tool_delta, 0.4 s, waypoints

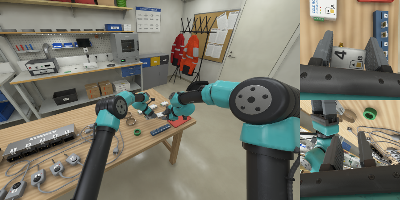R 103 514 596, -53 73 43, -1 50 -87, 27. L 32 632 755, 68 72 13, 33 -15 -93, 55. Camera 722, 0 54 84, 100 0 0

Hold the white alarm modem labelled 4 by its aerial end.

R457442552507504464492 L509457443500507462487
